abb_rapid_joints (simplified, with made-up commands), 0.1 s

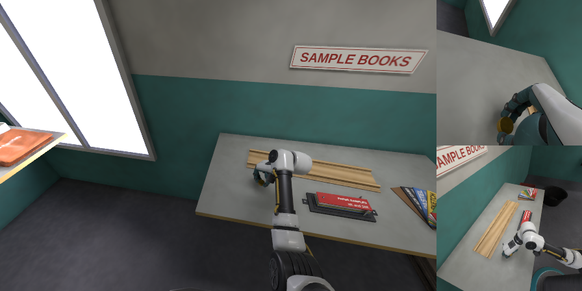R joints 33 -6 81 18 -85 -40, 581 -111 51, 0 -1 -100, 72 70 0, 20, tips 15 28 124, 24 63 126, 6 63 125, -10 41 58, -21 40 52. Torso joints 409. Base. Camera 81 9 662, 76 11 -64, 14 -99 0
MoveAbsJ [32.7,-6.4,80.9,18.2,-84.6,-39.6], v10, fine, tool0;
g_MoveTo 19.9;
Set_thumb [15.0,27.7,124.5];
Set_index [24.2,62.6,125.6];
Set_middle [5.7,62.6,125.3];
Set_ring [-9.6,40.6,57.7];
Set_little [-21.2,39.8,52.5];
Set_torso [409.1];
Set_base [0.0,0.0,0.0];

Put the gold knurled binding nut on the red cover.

MoveAbsJ [34.7,-3.7,85.8,22.1,-91.7,-38.2], v300, fine, tool0;
g_MoveTo 4.9;
Set_thumb [16.0,41.9,120.9];
Set_index [22.8,55.0,123.5];
Set_middle [5.5,55.2,122.4];
Set_ring [-10.6,41.6,56.7];
Set_little [-21.2,40.8,51.5];
Set_base [0.0,0.1,0.0];
